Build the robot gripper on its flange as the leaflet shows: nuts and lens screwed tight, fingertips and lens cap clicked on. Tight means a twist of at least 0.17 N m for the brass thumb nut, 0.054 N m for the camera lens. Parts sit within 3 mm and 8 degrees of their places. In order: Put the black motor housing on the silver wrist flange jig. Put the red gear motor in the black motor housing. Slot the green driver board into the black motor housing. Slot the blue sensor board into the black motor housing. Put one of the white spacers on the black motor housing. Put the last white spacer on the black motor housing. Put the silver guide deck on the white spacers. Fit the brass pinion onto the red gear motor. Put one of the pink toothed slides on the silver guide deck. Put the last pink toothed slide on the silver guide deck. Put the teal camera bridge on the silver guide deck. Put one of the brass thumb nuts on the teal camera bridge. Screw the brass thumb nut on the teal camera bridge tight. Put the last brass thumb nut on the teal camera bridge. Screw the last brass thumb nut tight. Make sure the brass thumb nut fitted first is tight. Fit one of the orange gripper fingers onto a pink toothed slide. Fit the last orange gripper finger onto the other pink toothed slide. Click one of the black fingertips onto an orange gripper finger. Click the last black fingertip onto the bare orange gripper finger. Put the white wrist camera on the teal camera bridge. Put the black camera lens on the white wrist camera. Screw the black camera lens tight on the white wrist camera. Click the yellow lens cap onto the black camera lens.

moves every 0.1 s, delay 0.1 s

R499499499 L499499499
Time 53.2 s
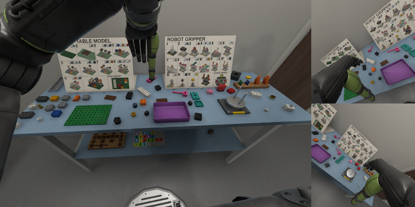C545 R601514311500600500485500599096t515488623i521606624m504606625r487607622l472604602e622518236 L496540327501600500514500401096t515512623i521394624m504394625r487393622l472396602e429524295 E491544

E508504
E524512
E537518
E536518
hold
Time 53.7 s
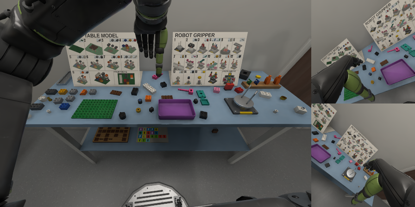C548 R609513300499600500495500600096t515488623i521606624m504606625r487607622l472604602e622517224 L507539328501600500504500400096t515512623i521394624m504394625r487393622l472396602e437523302 E497547

hold
hold
hold
hold
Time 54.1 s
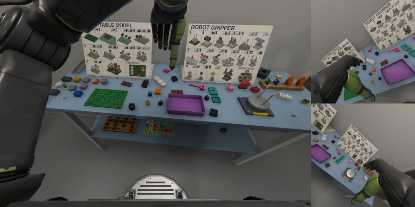C550 R613512294499600500501500600096t515488623i521606624m504606625r487607622l472604602e622516217 L512538327501600500499500400096t515512623i521394624m504394625r487393622l472396602e441522306 E500549

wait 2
R499497500 L499498500
R499493500e500494500 L499494500e501494500
R498487500e501488500 L499487500e501487500
R498480500e501483500 L499481500e501481500
R499476500e500479501 L498476500e502478499
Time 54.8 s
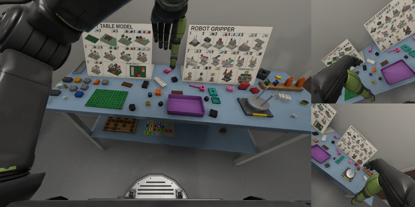C550 R613512294499600500501500600096t515488623i521606624m504606625r487607622l472604602e622514217 L512538327501600500499500400096t515512623i521394624m504394625r487393622l472396602e441521306 E500549

R499473499e498475500 L498473499e502476499
R499473499e498476500 L499474499e502476499
R499478499e500480500 L499479499e502479500
R499480499e501482500 L499481500e501481500
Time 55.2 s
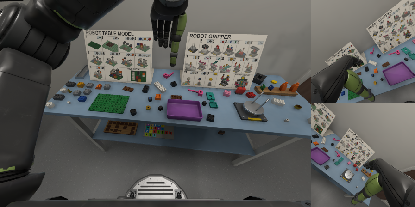C550 R613510294499600500501500600096t515488623i521606624m504606625r487607622l472604602e621514217 L512536327501600500498500400096t515512623i521394624m504394625r487393622l472396602e442521305 E500549

R499479500e501481501 L499479500e501480500
R498478500e501480501 L499478500e501479500
R498478499e501480500 L499478499e501479500
R499479499e501481500 L499480499e501480500
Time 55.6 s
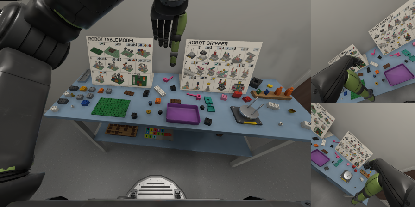C550 R613511294499600500501500600096t515488623i521606624m504606625r487607622l472604602e621513217 L512536327501600500499500400096t515512623i521394624m504394625r487393622l472396602e442520305 E500549

R499478499e500480500 L499479499e501480500
R499479499e500481500 L499479499e501480500
R498480499e501482500 L498480499e501481500
R498481499e501482500 L498481499e501481500
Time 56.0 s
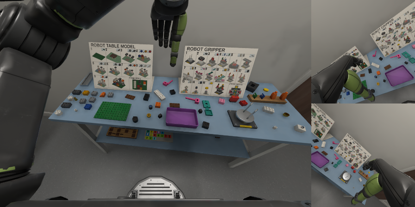C550 R613510294499600500501500600096t515488623i521606624m504606625r487607622l472604602e621513217 L512536327501600500499500400096t515512623i521394624m504394625r487393622l472396602e442520305 E500549

R499482499e502484500 L499482499e501482501
R499486499e504487500 L499486499e500484502
R499492499 L499493499e500491501
hold
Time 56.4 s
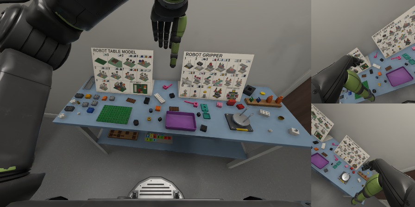C550 R613512294499600500501500600096t515488623i521606624m504606625r487607622l472604602e622516217 L512538327501600500499500400096t515512623i521394624m504394625r487393622l472396602e441522306 E500549

hold
hold
R498498498
hold
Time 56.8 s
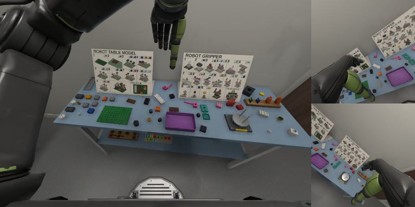C550 R613512294499600500501500600096t515488623i521606624m504606625r487607622l472604602e622516217 L512538327501600500499500400096t515512623i521394624m504394625r487393622l472396602e441522306 E500549

R493499502500501499500 L490499498500502500500e489496498
R485498507500502499500 L478499497500505500500e472490493
R480498509500502499500 L462498496500508500500e454487487
R481498508501502499500 L451498494500510500500e443488480
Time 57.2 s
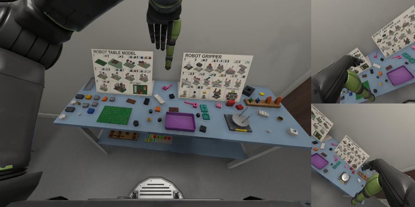C550 R609513297500600499503501600096t515488623i521606624m504606625r487607622l472604602e620513218 L506539327500600500493500400096t515512623i521394624m504394625r487393622l472396602e429519303 E500549

R487497505 L449498494500511500500e442492476
R495498501500501500500 L452499493500511500500e449504479
L461499494500509500500e461511485
L472499497500507501500
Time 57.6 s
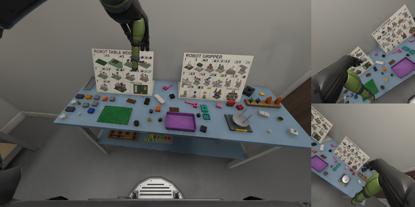C550 R606512299501600499505500600096t515488623i521606624m504606625r487607622l472604602e620511218 L486538325500600501478501403096t515512623i521394624m504394625r487393622l472396602e407520294 E500549

L484499498
L493499499499501500500
hold
hold
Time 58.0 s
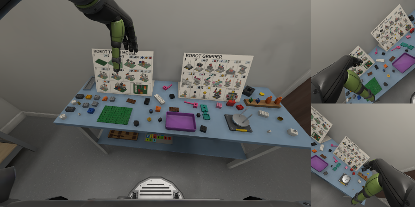C550 R607512299501600499505500600096t515488623i521606624m504606625r487607622l472604602e620511218 L480538325500600500473500404096t515512623i521394624m504394625r487393622l472396602e403522293 E500549

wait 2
R498498498
R497497498 L497498498
R497497498
hold
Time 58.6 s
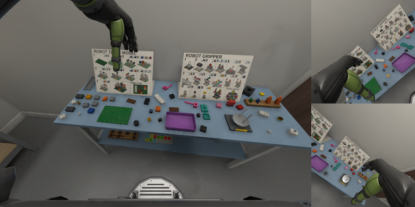C550 R606512299501600500505500600096t515488623i521606624m504606625r487607622l472604602e619511218 L480538325500600500473500404096t515512623i521394624m504394625r487393622l472396602e403522293 E500549

hold
hold
B500499500
B501494499
B503487498
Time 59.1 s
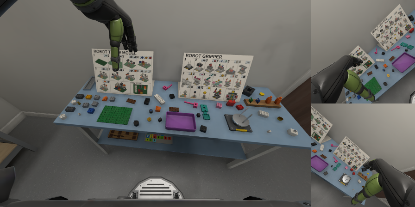C550 R606512299501600499505500600096t515488623i521606624m504606625r487607622l472604602e620511218 L480538325500600500473500404096t515512623i521394624m504394625r487393622l472396602e404521293 E500549

B505478497
B507470496
B509463495
R504501500 B510458493
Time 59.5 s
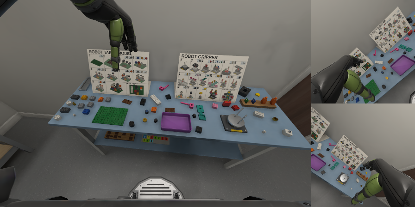C550 R606512299501600500505500600096t515488623i521606624m504606625r487607622l472604602e623511219 L480538325500600500473500404096t515512623i521394624m504394625r487393622l472396602e407521294 E500549

B511453493
B512448492
B513444492
B513443492
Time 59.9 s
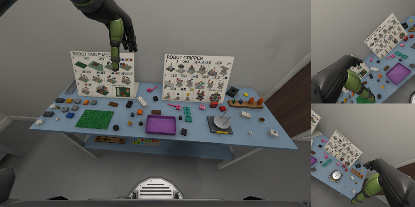C550 R606512299501600500505500600096t515488623i521606624m504606625r487607622l472604602e623511218 L480538325500600500473500404096t515512623i521394624m504394625r487393622l472396602e407522294 E500549

B514441491
B513441491
B513443492
B513445492
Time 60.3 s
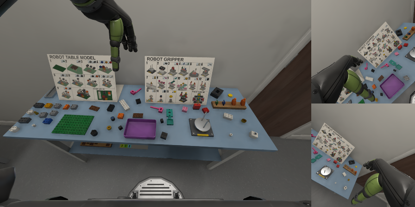C550 R606512299501600499505500600096t515488623i521606624m504606625r487607622l472604602e619511218 L480538325500600500473500404096t515512623i521394624m504394625r487393622l472396602e403521292 E500549

B512448492
B511452493
B510458494
B508464495
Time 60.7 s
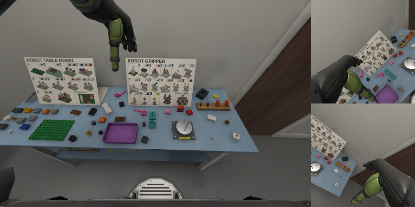C550 R606512298501600499505500600096t515488623i521606624m504606625r487607622l472604602e621511218 L479538325500600500473500404096t515512623i521394624m504394625r487393622l472396602e404522293 E500549

B507471496
B505479497
B503486498
hold
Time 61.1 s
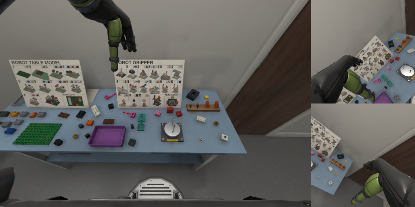C550 R605512298501600499505501600096t515488623i521606624m504606625r487607622l472604602e619510218 L479538324500600500473500404096t515512623i521394624m504394625r487393622l472396602e401522292 E500549

hold
hold
hold
hold
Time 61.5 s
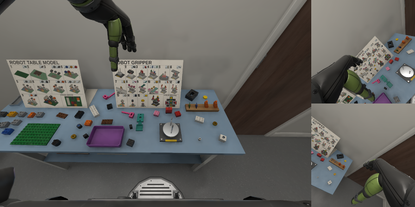C550 R605511298501600500505500600096t515488623i521606624m504606625r487607622l472604602e620511218 L479538325500600500473500404096t515512623i521394624m504394625r487393622l472396602e403522293 E500549

hold
hold
hold
hold
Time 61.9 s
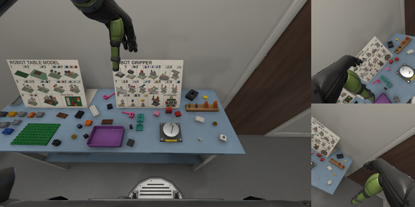C550 R606512299501600499505501600096t515488623i521606624m504606625r487607622l472604602e619511218 L480538325500600500473500404096t515512623i521394624m504394625r487393622l472396602e402521293 E500549

hold
R501500499500501500500 L499499499
R507504500500503502500
R514510501500506504500
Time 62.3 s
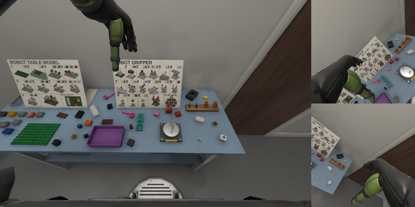C550 R607512299500600499506501600096t515488623i521606624m504606625r487607622l472604602e620512218 L480538325500600500473500404096t515512623i521394624m504394625r487393622l472396602e403521293 E500549

R520516503499508505500
R526523504498511506500
R530531506497514508500
R532539509497516509500
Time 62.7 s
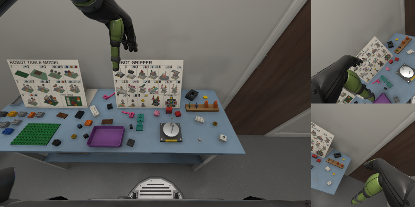C550 R616521300491600498520504598096t515488623i521606624m504606625r487607622l472604602e625520219 L480538325500600500473500404096t515512623i521394624m504394625r487393622l472396602e403521293 E500549

R532547512496517509500
R528554515494517509500
R522561519493516509500
R514566524493516508500e510541521
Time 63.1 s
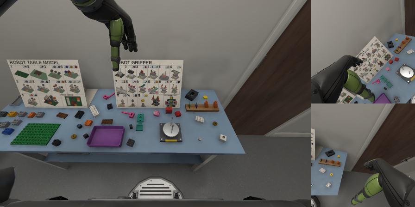C550 R628540305478597496540513591096t515488623i521606624m504606625r487607622l472604602e629532222 L480538325500600500473500404096t515512623i521394624m504394625r487393622l472396602e403521293 E500549

R505568528492515506500e507541526
R495568532491513504500e503539532
R485567535491511502500e499539537 Le501499500
R474562538493509499500e495536541
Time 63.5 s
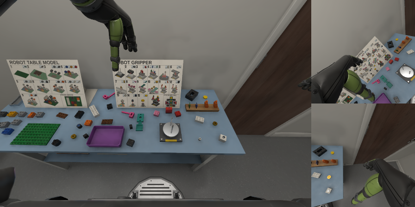C550 R630573319465593490558530576096t515488623i521606624m504606625r487607622l472604602e632554237 L479538325500600500473500404096t515512623i521394624m504394625r487393622l472396602e402521293 E500549

R466553540494506496500e491529543
R460547539496504494500e487524545
R456537539498503492500e484519544
R452530537500501490500e481516543 L499499498
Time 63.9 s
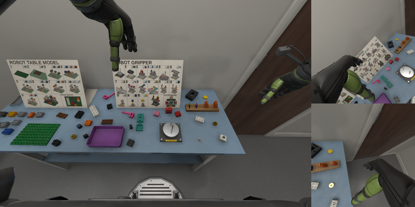C550 R618594334468593485565533569096t515488623i521606624m504606625r487607622l472604602e629563251 L479538324500600500473500404096t515512623i521394624m504394625r487393622l472396602e402521292 E500549

R452522534503500489500e480510540
R454515531505499489500e479505537
R456508527506498489500e479502534
R460504523506498490500e480498530
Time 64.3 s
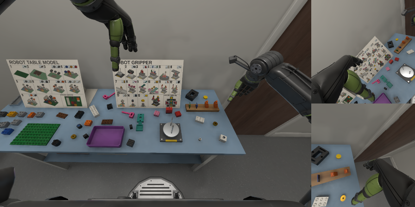C550 R596606351485598488569519569096t515488623i521606624m504606625r487607622l472604602e619568273 L480538324500600500473500404096t515512623i521394624m504394625r487393622l472396602e403521292 E500549

R465501519506498491500e481498526
R471498516506498493500e483498521
R476498512505498495500e487499515
R484497507504498496500e491499510
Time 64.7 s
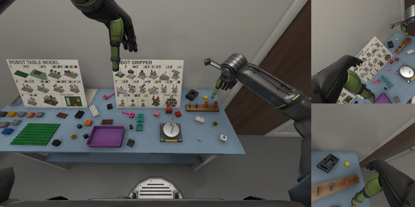C550 R583607360497600496569505573096t515488623i521606624m504606625r487607622l472604602e612567282 L480538324500600500473500404096t515512623i521394624m504394625r487393622l472396602e403521292 E500549

R490498503503499498500e495498506
hold
R499499499500500500500
hold
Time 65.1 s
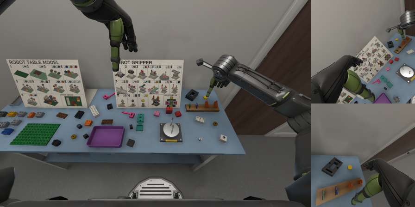C550 R579606362500600499568500573096t515488623i521606624m504606625r487607622l472604602e611566284 L480538324500600500473500404096t515512623i521394624m504394625r487393622l472396602e403521292 E500549

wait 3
R500499499
R501499499
hold
hold
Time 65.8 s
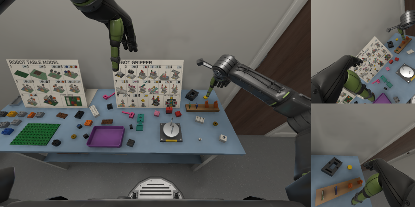C550 R580606362500600499568501574096t515488623i521606624m504606625r487607622l472604602e611566284 L480538324500600500473500404096t515512623i521394624m504394625r487393622l472396602e403521292 E500549

hold
R496506508502500501500 L491507496500503500500
R491515517503500503500 L481517493500506500500
R486523526504500504500 L471526490500509500500
R485527533506500505500 L464532488500510500500
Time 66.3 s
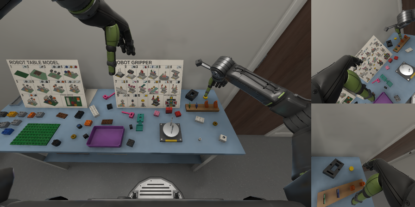C550 R577611368497600502568501573096t515488623i521606624m504606625r487607622l472604602e607570287 L475543323500600500467500406096t515512623i521394624m504394625r487393622l472396602e394528289 E500549

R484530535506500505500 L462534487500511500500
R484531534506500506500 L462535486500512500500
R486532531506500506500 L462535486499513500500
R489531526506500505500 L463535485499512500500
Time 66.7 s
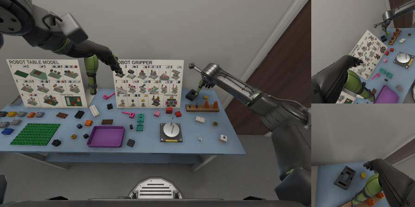C550 R571625383488599509568501574096t515488623i521606624m504606625r487607622l472604602e597577293 L458558318500600500451500413096t515512623i521394624m504394625r487393622l472396602e377543273 E500549

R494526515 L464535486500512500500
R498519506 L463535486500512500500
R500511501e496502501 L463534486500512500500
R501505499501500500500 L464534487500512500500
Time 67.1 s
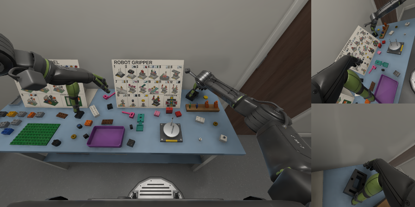C550 R568635389485598513568501574096t515488623i521606624m504606625r487607622l472604602e592580294 L442574312500600500436500423096t515512623i521394624m504394625r487393622l472396602e367551249 E500549

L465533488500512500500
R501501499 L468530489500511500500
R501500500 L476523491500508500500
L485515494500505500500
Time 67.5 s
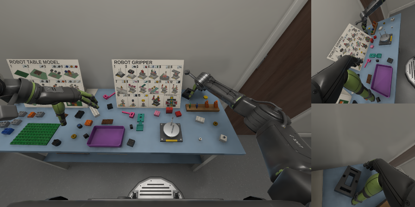C550 R568636390485598514568500574096t515488623i521606624m504606625r487607622l472604602e592580295 L427588308500600500424500434096t515512623i521394624m504394625r487393622l472396602e365551232 E500549

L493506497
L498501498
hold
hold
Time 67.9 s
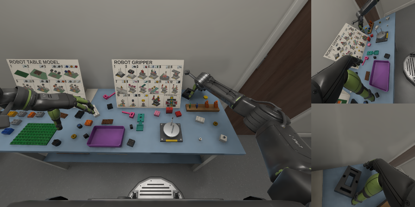C550 R568636390485598514568500574096t515488623i521606624m504606625r487607622l472604602e592580295 L424591307500600500422500437096t515512623i521394624m504394625r487393622l472396602e365551229 E500549

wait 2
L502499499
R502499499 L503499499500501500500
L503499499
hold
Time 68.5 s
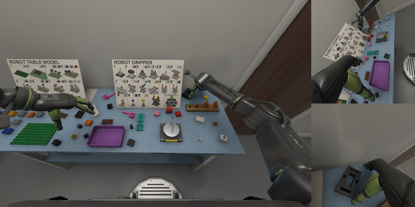C550 R569636390485598514568500574096t515488623i521606624m504606625r487607622l472604602e592580295 L425591307500600500422500437096t515512623i521394624m504394625r487393622l472396602e365551230 E500549

hold
R501490491501500501500
R501479482503499502500
R501469474504499504500 L501498499
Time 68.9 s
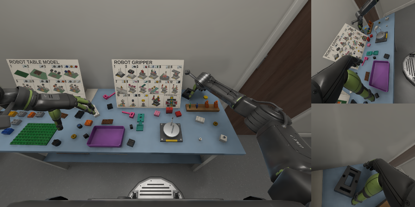C550 R569634387484598515568500574096t515488623i521606624m504606625r487607622l472604602e597580292 L425591307500600500422500437096t515512623i521394624m504394625r487393622l472396602e365551230 E500549

R498467473504499505500
R489481492505498506500
R480500516505497507500
R484518530505497507500
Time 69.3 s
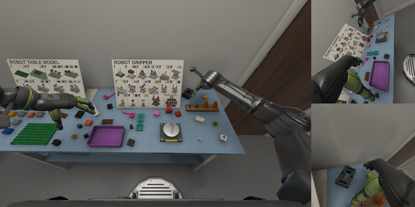C550 R565624383477595522566499575096t515488623i521606624m504606625r487607622l472604602e601579290 L425591308500600500422500437096t515512623i521394624m504394625r487393622l472396602e365551231 E500549

R495526532505498506500e479509511
R501526521
R502519507
R502512500
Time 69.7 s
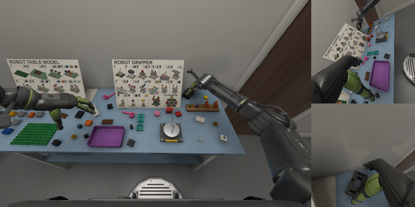C550 R562634393470592525564500577096t515488623i521606624m504606625r487607622l472604602e594583292 L425591307500600500422500437096t515512623i521394624m504394625r487393622l472396602e365551230 E500549

R501506499
hold
hold
R501499500
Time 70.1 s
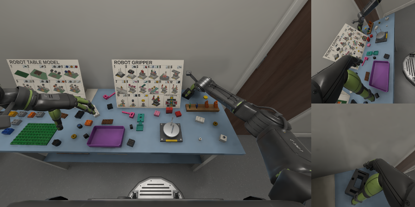C550 R562637393470592526564500577096t515488623i521606624m504606625r487607622l472604602e594584292 L425591307500600500422500437096t515512623i521394624m504394625r487393622l472396602e365551230 E500549

hold
hold
hold
R497501498
R493503498501500501500
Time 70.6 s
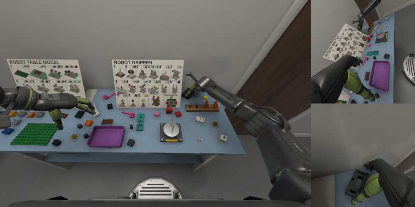C550 R562637393470592526564499577096t515488623i521606624m504606625r487607622l472604602e593584292 L425591307500600500422500437096t515512623i521394624m504394625r487393622l472396602e365551230 E500549

R493506498
R497507498
hold
hold
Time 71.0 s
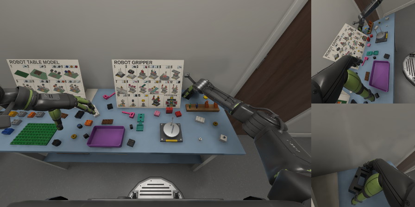C550 R560640393469591526564500577096t515488623i521606624m504606625r487607622l472604602e592586292 L425591307500600500422500437096t515512623i521394624m504394625r487393622l472396602e365551230 E500549

R501499499500499500500
hold
hold
Rt500505501i500495501m500494500r500494500l500496502
Rt500511501i500488501m500488500r500488500l500491505
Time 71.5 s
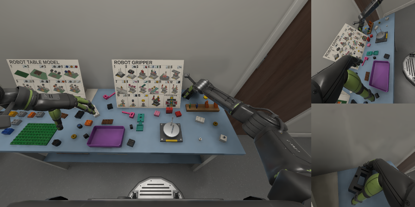C550 R560640393469591526563500577096t515489623i521604625m504605625r488605622l472603603e592586292 L425591307500600500422500437096t515512623i521394624m504394625r487393622l472396602e365551230 E500549

Rt500512501i500486501m500488500r500488500l500492504
Rt500512500i500489500m500488500r500488500l500494503
Rt500504501i500499500m500500501r500495500l501496502
Rt501517502i500495501m500499500r500498500
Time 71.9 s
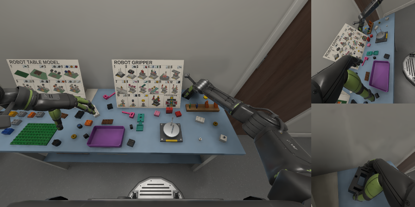C550 R560640393469591526563500577081t515497624i521593625m504593626r487593622l472595607e592586292 L425591307500600500422500437096t515512623i521394624m504394625r487393622l472396602e365551230 E500549

Rt501531500i500488501m500496500r500497500
Rt501536498i499483501m500492499r500496500
Ri499481500m500490499l500499500
Rt500533497r501494501
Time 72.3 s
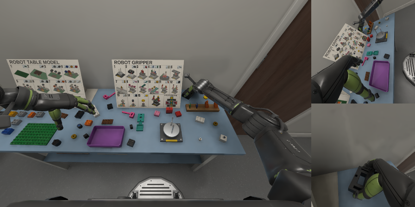C550 R560640393469591526563500577078t516501625i521594625m504595625r487594621l473593608e592586292 L425591307500600500422500437096t515512623i521394624m504394625r487393622l472396602e365551230 E500549

Rt499533497
hold
hold
R500485498
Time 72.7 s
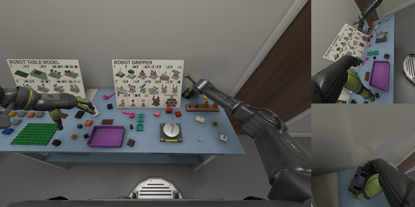C550 R560640393469591526563499577078t516501625i520594625m504594625r487594622l473592608e592586292 L425591307500600500422500437096t515512623i521394624m504394625r487393622l472396602e365551230 E500549

R500471496500499500500
R498465489500492500500i500481501r500495500
R495466481500484500500e525484490
R494462474500478500500e530480486
